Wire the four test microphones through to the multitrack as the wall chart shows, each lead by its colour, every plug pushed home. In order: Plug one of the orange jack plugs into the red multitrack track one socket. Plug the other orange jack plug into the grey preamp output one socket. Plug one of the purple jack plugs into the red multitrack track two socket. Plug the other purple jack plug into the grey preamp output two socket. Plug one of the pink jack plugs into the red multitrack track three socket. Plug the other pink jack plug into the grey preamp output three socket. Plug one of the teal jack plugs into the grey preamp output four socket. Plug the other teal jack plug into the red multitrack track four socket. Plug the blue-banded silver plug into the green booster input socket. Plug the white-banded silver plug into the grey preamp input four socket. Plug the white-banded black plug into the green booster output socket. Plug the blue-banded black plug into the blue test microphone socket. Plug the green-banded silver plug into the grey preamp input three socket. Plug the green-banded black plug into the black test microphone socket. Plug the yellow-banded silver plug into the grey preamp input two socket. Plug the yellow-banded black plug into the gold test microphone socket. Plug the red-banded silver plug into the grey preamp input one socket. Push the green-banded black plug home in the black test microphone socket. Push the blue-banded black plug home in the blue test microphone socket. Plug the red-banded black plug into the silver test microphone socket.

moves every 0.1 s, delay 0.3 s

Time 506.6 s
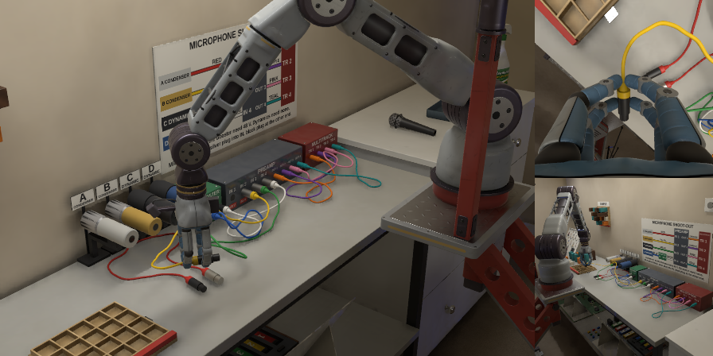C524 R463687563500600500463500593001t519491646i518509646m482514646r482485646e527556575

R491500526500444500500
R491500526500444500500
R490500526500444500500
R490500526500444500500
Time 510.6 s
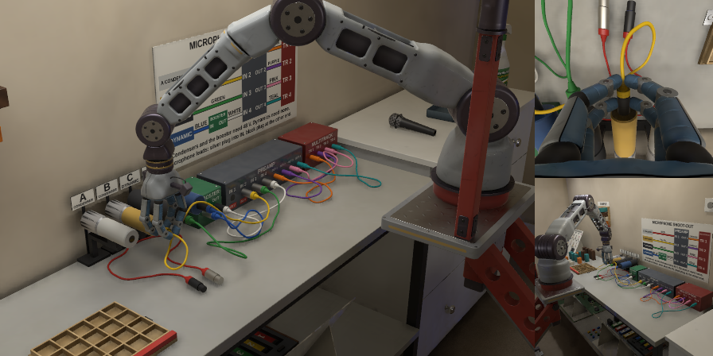C524 R444690598502600499439500421001t519491647i518508646m482514646r482485646e517569597

R501500499
hold
R501500500
hold
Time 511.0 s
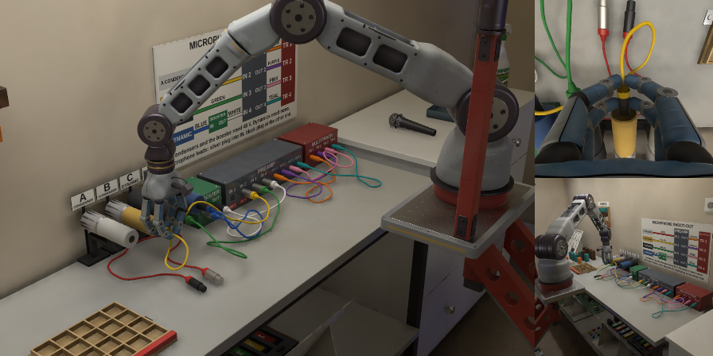C524 R444690598501600499439500421001t519491647i518508646m482514646r482485646e517568597

Ri500468481
Rt499514492i500478488m500478489r500522490
Rt499498497i500499496m500495497r500505497
Rt500487500i500513500m500508501r500493501
Rt500486501i500517501m500510501r500492501
Rt500488501i500516502m500511501r500491501
Rt500496500i500507501m500505500r500495500
Ri500501500r500499500
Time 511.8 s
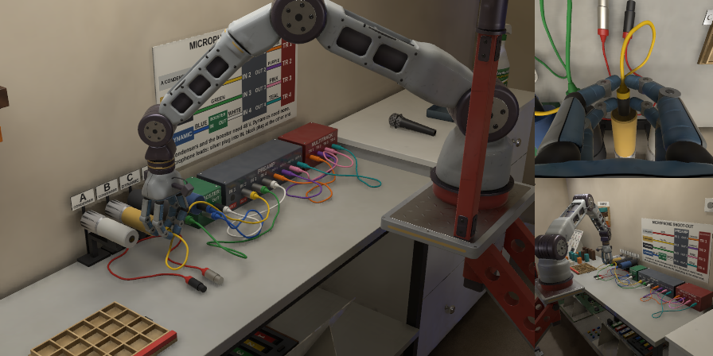C524 R444690598501600499439500421015t519483646i518514645m482517646r482482646e517568596

Rm500499500
R501496499
R502490499
R502484498
